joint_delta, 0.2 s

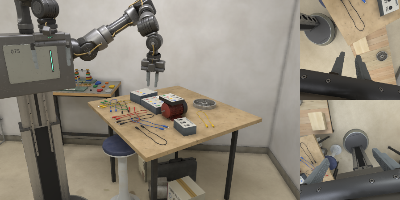R joints 139 -4 -87 109 -69 45 -147, 312 54 524, 0 0 -100, 0 -100 0, 110. L joints -12 123 6 123 -68 26 89, 338 502 382, -9 -1 -100, 68 73 -7, 28. Torso joints 847. Base. Camera 1322 -104 709, -81 49 -34, 52 86 0

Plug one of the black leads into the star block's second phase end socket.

L523475459522491476389500 B500500500
